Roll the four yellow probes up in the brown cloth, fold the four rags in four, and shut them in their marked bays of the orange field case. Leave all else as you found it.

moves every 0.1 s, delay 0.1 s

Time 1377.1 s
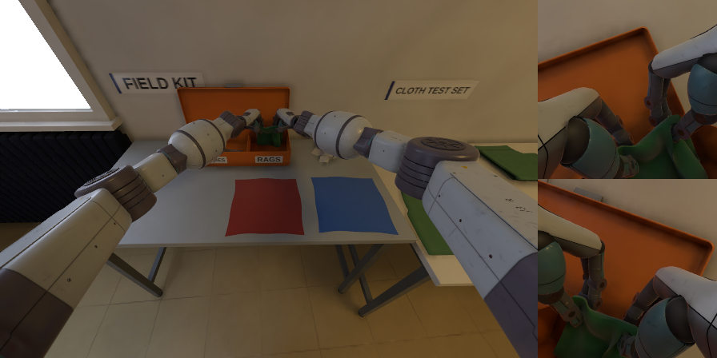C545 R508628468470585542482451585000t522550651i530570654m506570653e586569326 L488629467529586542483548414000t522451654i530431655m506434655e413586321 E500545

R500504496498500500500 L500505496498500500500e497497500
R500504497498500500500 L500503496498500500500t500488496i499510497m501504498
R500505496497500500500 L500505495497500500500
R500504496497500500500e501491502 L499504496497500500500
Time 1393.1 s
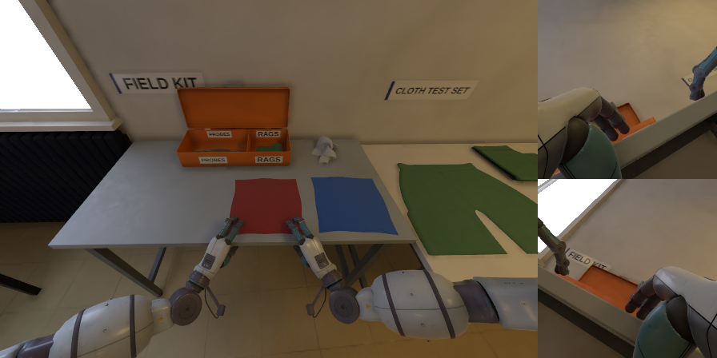C545 R522662339462547580480412543089t521503653i530613655m506613654e643597268 L470663339537548580480588457090t521497653i530387655m506387654e353613233 E500545

hold
R500500500 L500500500
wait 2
L500501500
R500501500 L500502500
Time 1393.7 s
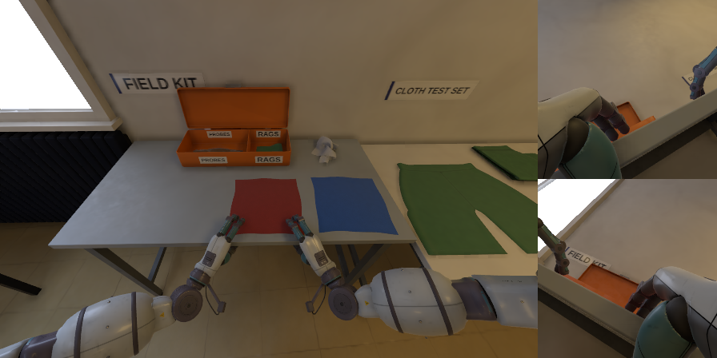C545 R522662341462547580480412543089t521503653i530613655m506613654e643596269 L470663340536548580480588456090t521497653i530387655m506387654e353614234 E500545

L500503499
R500501500 L500503500
L500503500
R500501500 L500503500
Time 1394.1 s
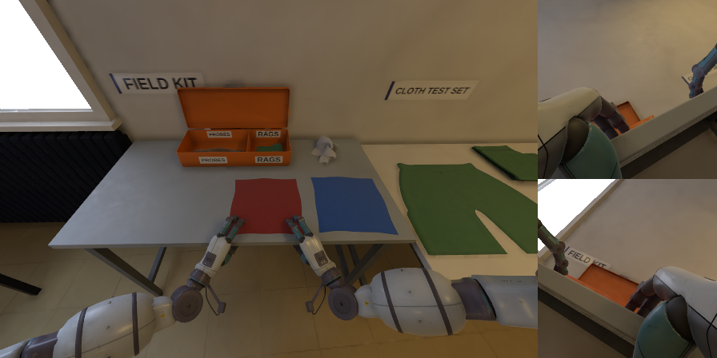C545 R522662341462547580480412543089t521503653i530613655m506613654e642597269 L470664340536548580480588456090t521497653i530387655m506387654e353614234 E500545

R500501500 L500503500
L500503500
R500501500 L500503500
L500504500
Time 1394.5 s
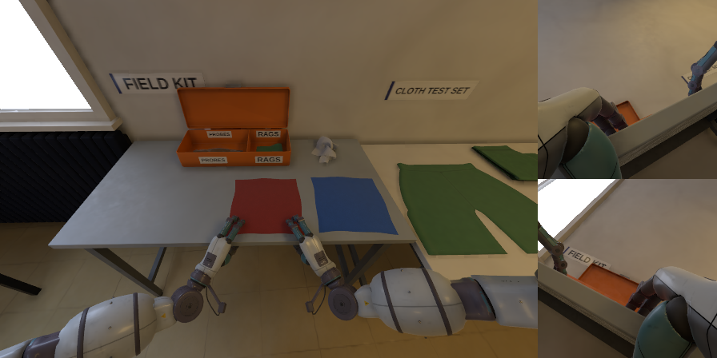C545 R522662341462547580480412543089t521503653i530613655m506613654e642597269 L470665340536548580480588456090t521497653i530387655m506387654e354614234 E500545

R500501500 L500504500
L500503500
R500501500 L500503500
R500501500 L500503500
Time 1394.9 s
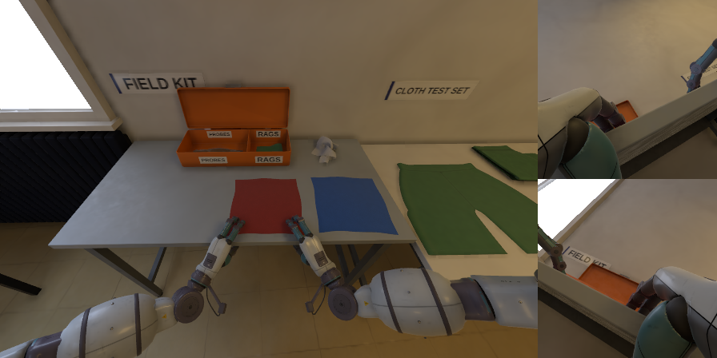C545 R522663341462547580480412543089t521503653i530613655m506613654e642597270 L469666340536548580480588457091t521497653i530386654m506386654e354615234 E500545

R500501500 L500503500500500500500m500502500
R500501500 Li500502500
R500501497 L500502498i500503500m500504500
R500501494 L500503494m500504501
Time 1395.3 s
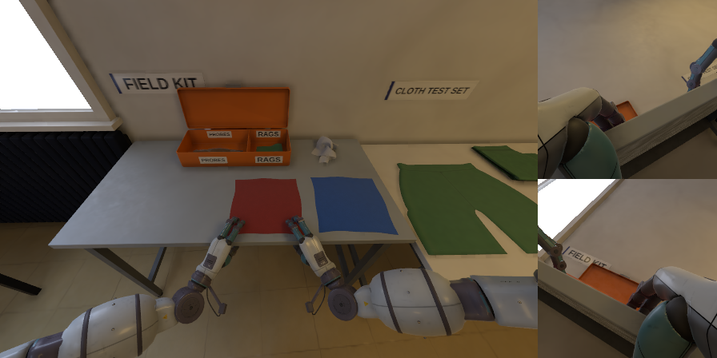C545 R522663341462547580480412543089t521503653i530613655m506613654e642597270 L469667340536547580480588457092t521497653i530385654m506384654e354615234 E500545

R500501492 L500503492499500500500i499504501m500505501
R500500492 L500502491
R500500492 L500502491i500505501m500507500
R501501492 L500503491i500505501
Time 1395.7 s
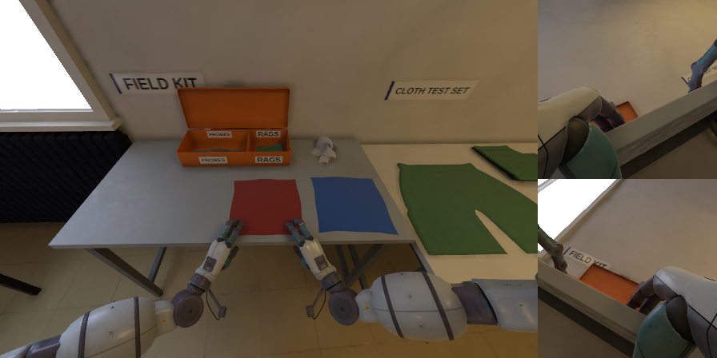C545 R522663338462548580480412543089t521503653i530613655m506613654e643598268 L469667338536547580481588457093t521497653i529385655m506384655e354615233 E500545

R501501492 L500504491i500505500m501507499
R500501492 L500503491i500506500
R499501491 L500503491m501508499
R500501491 L500503491i501506501m500508500
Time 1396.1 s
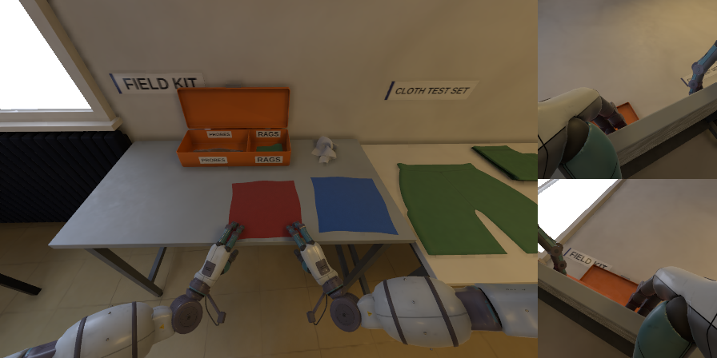C545 R522664335462547580480412543089t521503653i530613655m506613654e643598267 L469667334536547580481588457092t521498653i529385654m506385654e353615231 E500545

R500501492 L500504490
R500501492i499499500 L500504490
R500501492 L500504490i500506500m500508500
R500501492 L499503491
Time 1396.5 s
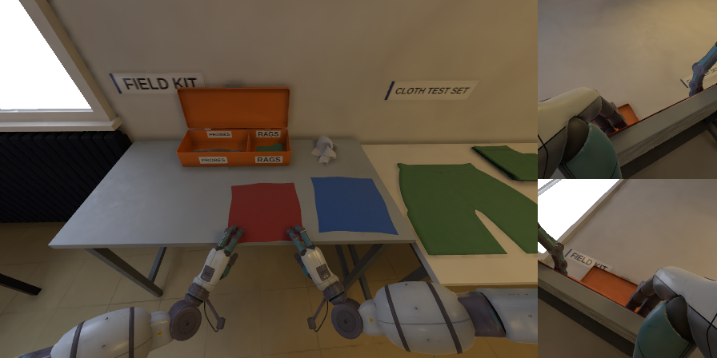C545 R522664331462547580480412543090t521503653i530614654m506614654e644599265 L470667331536547581481588457091t521498653i530386655m506385654e353614229 E500545

R500501492 L499503491
R500501492 L499504491i500506501m500508500
R500501492 L500504491
R500501492i500498500 L500504491
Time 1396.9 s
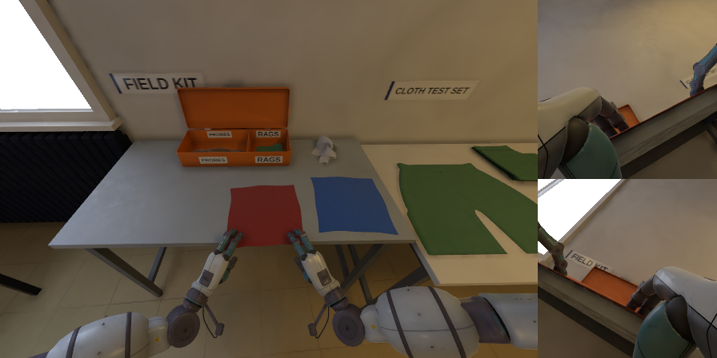C545 R522664327462547580480412543091t521503653i529614654m506614654e644599263 L469666327536547581481588457091t521498653i530387655m506386654e352613227 E500545

R501501492m501498500 L500503490
R501501493i501497500 L500503490i499506500
R500501495i501497501 Lm500508500
R500501498 L500504497
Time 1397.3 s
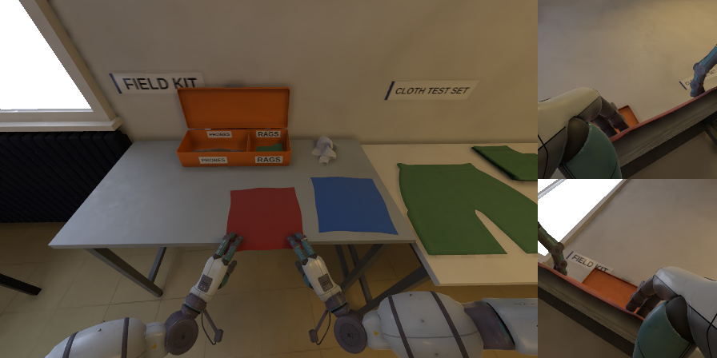C545 R523664324462547580480412543091t521503653i530614654m506614654e645600262 L469666324537547580481588457090t521498653i530387655m506387654e351613226 E500545

hold
Ri500496500m500497500 Lm501507500
Rm499497500
hold
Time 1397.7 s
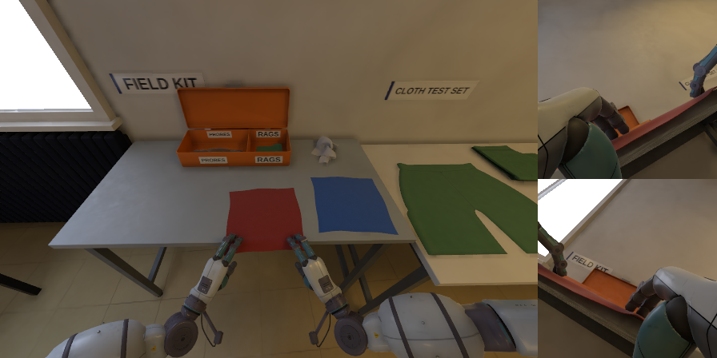C545 R523664323462547580480412543091t521503653i530614655m506614654e645600262 L469666323537547581481588458090t521498653i529388655m506387655e351613226 E500545

Li501504501
Rt500501500i499496500m500497500 Lt500499500m500508500
R501501502500500500500i499495500m500496500 L500503501499500500500
R501499503501500500500i499496501m500497500 L500502502500500500500i500503500m500506500
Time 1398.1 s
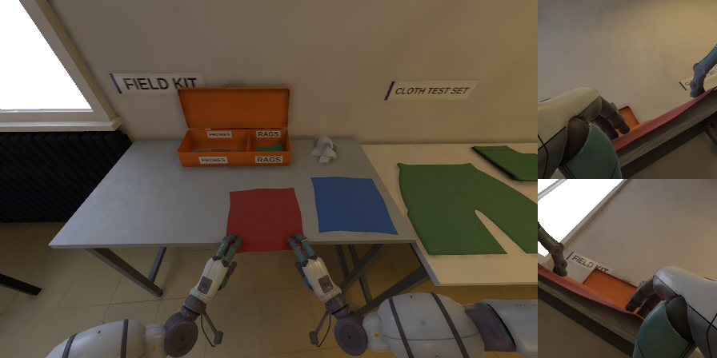C545 R523664324462547580480412542090t521503653i530613654m506613654e645600262 L469666323537546581481589458089t521497653i530388655m506387655e351613226 E500545

R501498504 L499501503t500497500i500501500m500502500
R501498504501500501500t500501500 L499500503500500500500t500499500i500499500m500501500
R500498504501500501500i500499500 L499499504t500499500
R500498504501500501500i501502499 L500497503501500499500i500499500
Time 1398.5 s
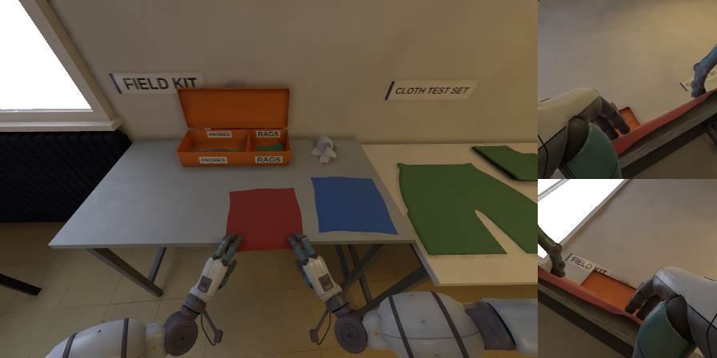C545 R523663324462545580480411541086t521504653i529610655m506611654e645600262 L469666324537546581481589458087t521495653i530388655m506388655e351613226 E500545

R500497504501500501500t500501500 L500496503t500499500i500499500
R501497503502500501500i500501500 L500497503501500499500t500495501i500501500m500501500
R500497503t500502500i500498500 L499497503t500499500i500500499
R500497503501500500500t500501500i500499500 L499497502502500500500i500498500
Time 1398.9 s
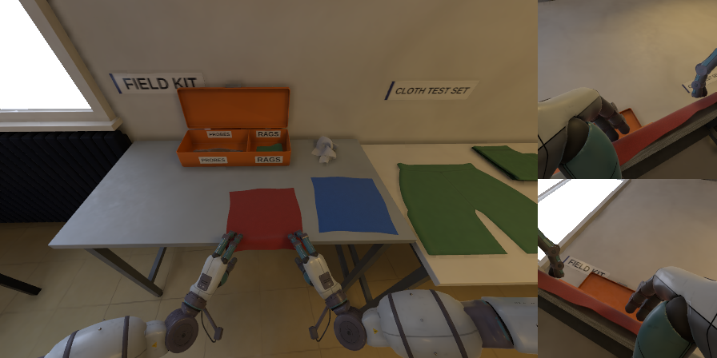C545 R523662326461543581482410539087t521504653i530612655m506611654e645600262 L469664325537544582482590460084t521493654i530388655m506389655e351613226 E500545

R500497503501500500500t500502500m500499500 L499497502502500500500t500495500i500502500m500502500
R501498503502500501500t500501500i500499500 L500497503501500499500t500499500
R500497503t500503500i500496500m500496500 L500497503501500499500t500498500i500504500m500503500
R500497503501500501500t500505500m500499500 L500496502501500499500i500504500m500503500
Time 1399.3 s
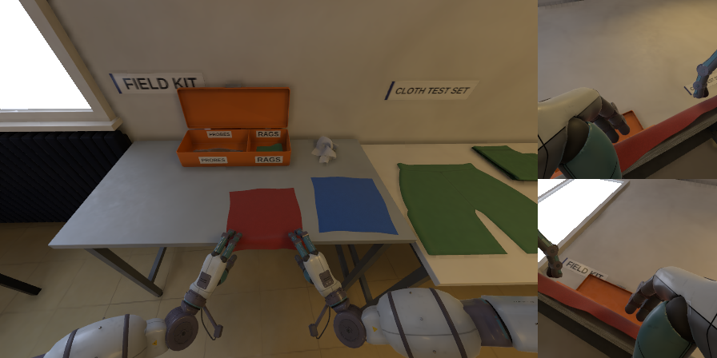C545 R523661327461541582482409537084t522506653i530610654m506610654e645600262 L469663326538542582483591461080t521491654i530389655m506391655e351613227 E500545

R501496502501500500500t500512500i500493500m500497499 L499496501502500499500t500497500i500504500m500505500
R501496501502500500500t500503500i500497500m500497500 L499496500t500497500i500505500m500505500
R501496500502500501500t500503500i500496500m500495500 L499496500t500496500i500505500m500505500
R501496500t500503500i500495500m500495500 L499496500501500500500t500496500i500505500m500505500
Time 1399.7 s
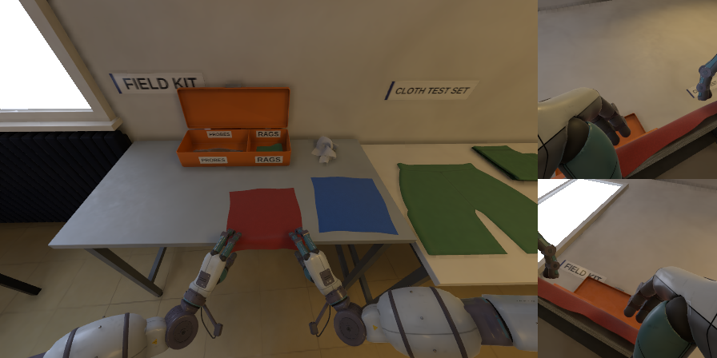C545 R523659328461539583483408535071t522514653i530604654m506606654e645599262 L469661327538540583484592463072t521489653i530395655m506397655e351613227 E500545

R501496500501500501500i500495500m500493500 L498496500t500494500i500506500m500505500
R501496500t500504500i500495500 L498496500501500499500t500496500i500505500m500506500
R501496499t500506500i500493500m500494500 L499496499t500494500i500507500m500506500
R501496498t500509500i500495500m500495500e502495502 L499496498500500500500t500493500m500506500
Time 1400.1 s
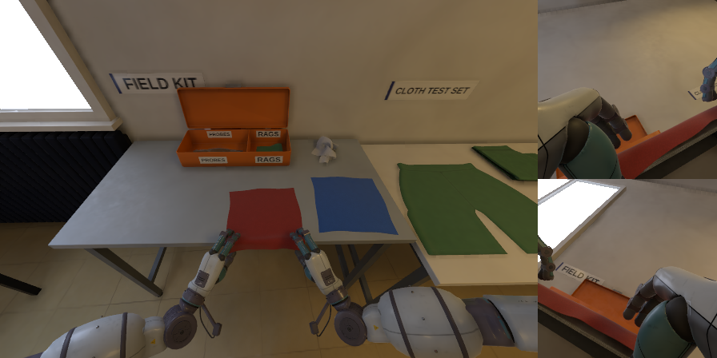C545 R524657328460538583484408534060t522518653i530598655m506599654e645599262 L468659327538539584484592464060t522483653i530402655m506403655e351612227 E500545

R501496497499500499500t500510500i500494500m500493500e503495502 L499497497499500501500t500490500i500507500m500506500
R500496497t500508500i500495500m500492500 L499497498t500490500i500506500m500506500
R500498498498500499500t500502500i500495500m500496500 L500497498498500501500t500496500i500506500m500506500
R500497499t500502500i500495500m500496500 Lt500497500i500506500m500506500
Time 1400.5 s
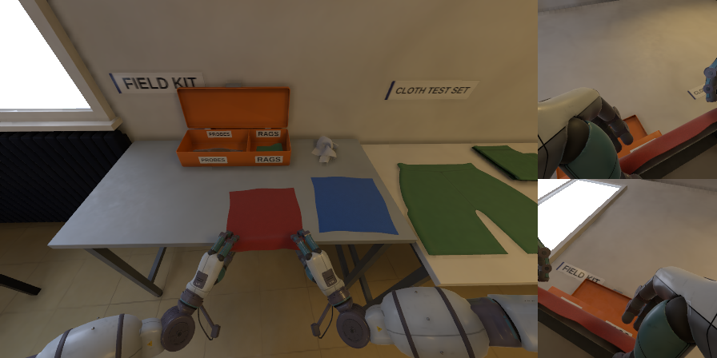C545 R524655326461539583483408535041t522528653i530590655m506590654e646597262 L468658326538540583483592463041t522472654i530410655m506411655e350611226 E500545

R500498499498500499500t499503500i500495500m500496500 L500498499498500501500t500496500i500506500
R500499499i500495500m500496500 Lt500495500i500505500m500503500
R500498500498499499500t500504500i500495500m500496500 L500498499498500500500t500495500i500504500m499503500
R501499499t500501500i500499500m499500500 L500499499498500501500t500494499i500505499m500504499
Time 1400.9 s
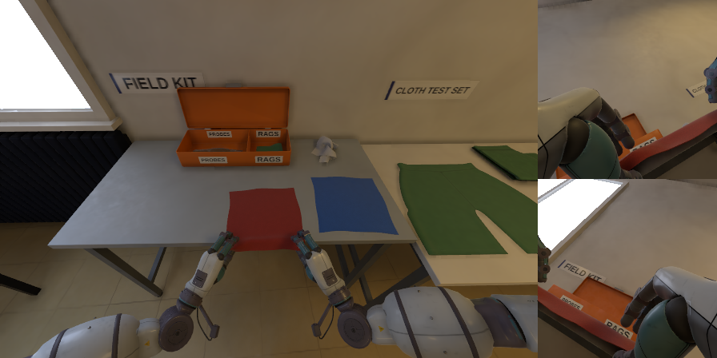C545 R524655326461542582482409538033t521531653i530584655m506585654e647596262 L468657325538543582482590461031t522468654i530417655m506417655e349609226 E500545

R501498499498500499500t501507499i500496499m500498500 L500498500498500501500t500499500i500502500m500502500
R500498499t500501500i500498500 L500498500t500498500i500502500m500501500
R499497500498500500500t500503500i500497500m500496500 L500498499498500501500t500492498i500505499m500503499
R500498500498500499500t499502500i500498500m500496500 L500498499t500499500i500502500m500502500
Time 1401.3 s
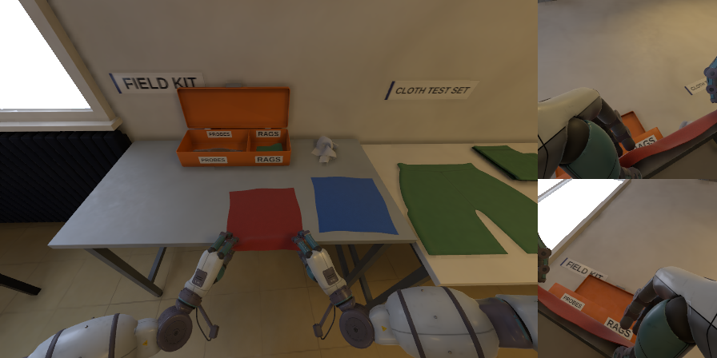C545 R524654326461544581481410540026t522535653i530581654m506583654e648594261 L468656325537545581482589459024t522464653i530421655m506419655e348608226 E500545

Rt500504500i500497500m500496500 L500498499498500501500t499500500m500501500
R500499499499500499500t500502500i500499500m500499500 Lt500496499i500503499m500501499
R500499499499500500500t501509498i500494499m500498499 L500499500t500500501i500501500m500501500
R500499500499500500500t500501500i500499500m500498500 Lt500497500i500502500m500501500
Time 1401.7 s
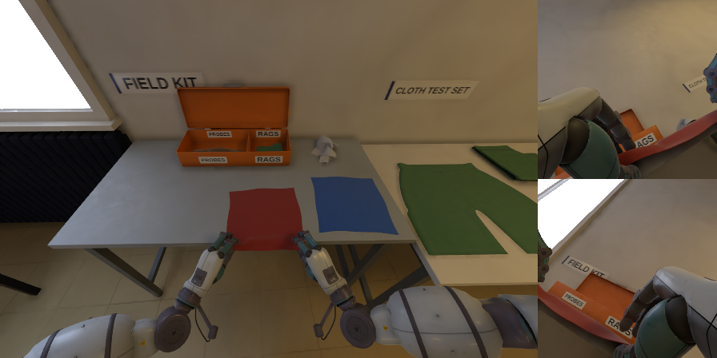C545 R524653326462547580480412542018t522540653i530577654m506579654e649593261 L468656325536547580481588457016t522460652i530424654m506422654e347607226 E500545

Rt500506499i500497499m500498500 Lt501491497i500506498m500503499
Rt499497501i500502501m500500501 Lt500501500i500499500m500501500
Rt499497501i500502501 Lm500500501
hold
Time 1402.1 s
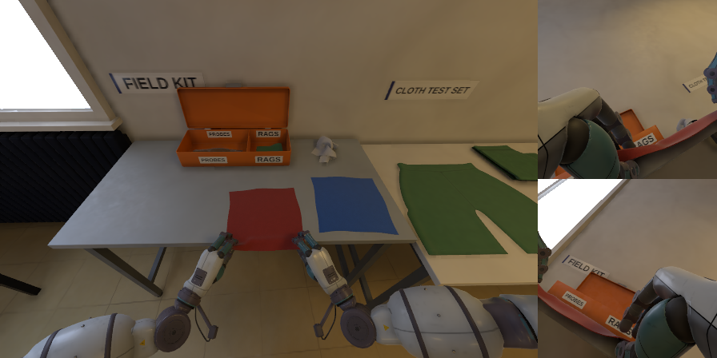C545 R524653326462547580480412542015t522541653i530576654m506578654e649593261 L468656325536547580481588457012t522457652i530426653m506423654e347607226 E500545

Rm500499500
L500500500499500500500
Rt500501500i500499500 Lt500499500i500501500m500502500
Rt501505499i500497499m500499499 Lt500496499m500502499
Rt500501500i500499500m500499500 L500499500t500499500i500499500m500501500
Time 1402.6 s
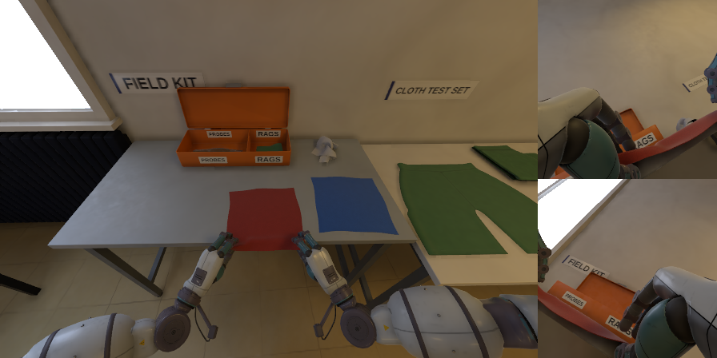C545 R524653326462547580480412542018t521539653i530577655m506577655e649593261 L468656325536548580481588456017t521461653i530423654m506423655e347607226 E500545

R500499500t500501500 Lt500498500i500502500m500502500
Rt500506498i500496499m500498499 Lt500498500i500502500m500501500
Rt500501500i500498500m500498500 Lt500501500i500499500
Rt500504499i500497499m500499500 Lt500499500i500501500m500501500
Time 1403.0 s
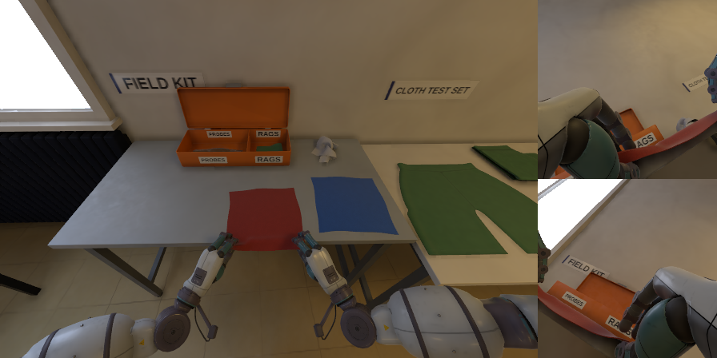C545 R524653326462547580480412542012t521542653i530575654m506576654e649593260 L468655325536548580481588456012t522458653i530425654m506426654e347607226 E500545

Rt501510497i500494498m500497499 Lt500494498i500504499m500502499
Rt500498501i500500501m500499501 Lt500501500i500499500m500500501
Rt500501500i500499500m500499500 Lt500502500i500498500m500499500
Rt501505499i500496499m500497499 Lt500496499i500503499m500502499
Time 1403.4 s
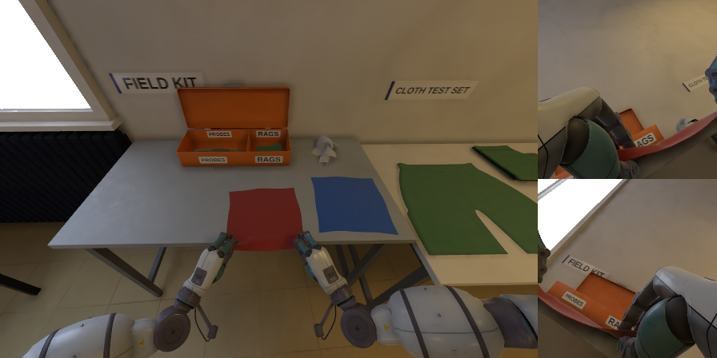C545 R524653326462547580480412542002t522549651i530570653m506573654e649593260 L468655325536548580481588456008t522455652i530427654m506427654e347607226 E500545

Rt500496501i500502500m500501500 Lt501486496i500509497m500505498
Rm500501501 Lt502480493i499513495m500507497
Rt499493502 Lt502486495i499509497
Lt502491497i500507498m500502499
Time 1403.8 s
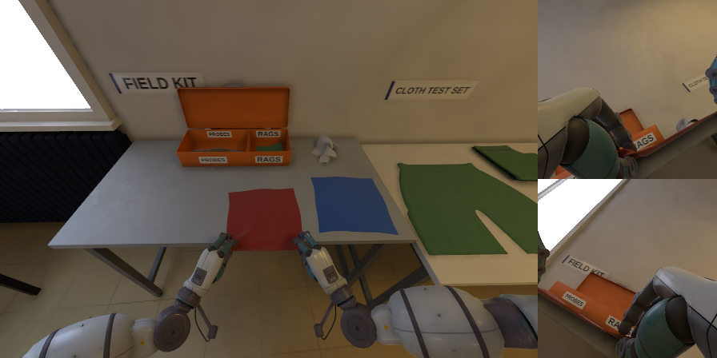C545 R524653326462547580480412542007t522545653i530572654m506573654e649593260 L468655325536548580481588456000t522449650i530430652m506431652e347607226 E500545

Rt500501500i500499500m500498499 Lt502488496i500509498m500501500
Rt500505499 Lt502487495i500510497m500502500
R500499500t500502500i500501500m500499500 L500499500t502486495
Rt500502500i500498500m500498500 Li500511496m500503500
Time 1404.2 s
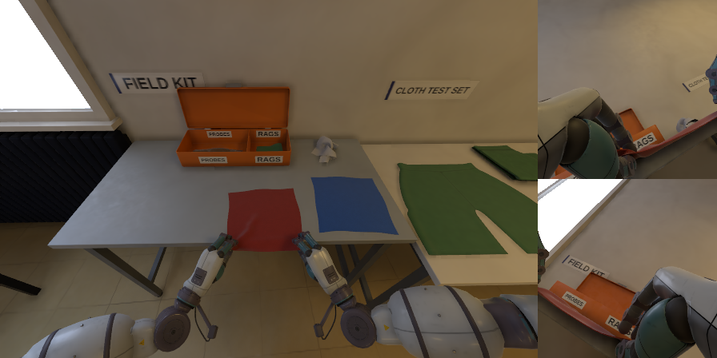C545 R524653326462547580480412542007t521545653i530572654m506572654e649593260 L468655325536548580481588456000t521448650i530431653m506433652e347607226 E500545

Rt501505499i500497500m500499500
Rt500500501i500501500 Li499512496
Rt500499500i500499500m500499500 Li499511496
Rt500505498i500496499m500498499 Lt502488496
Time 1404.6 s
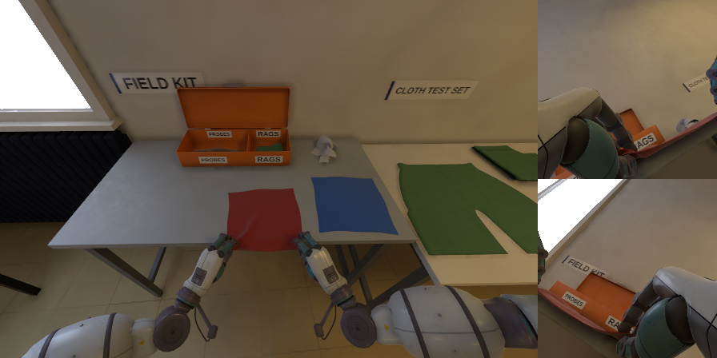C545 R524653326462547580480412542004t522547653i530572654m506571654e649593260 L468655325536548580481588456000t521448650i530431653m506434652e347607226 E500545

Rt500501500i500501501m500500501 Lt503485495i499512496m500503499
R500499500t500503501i500499501m500497501 L500499500
Ri500497501m500496501 Lt503484494i499513495m501504498
Rt500504500i500494500m500494500 Li500514495
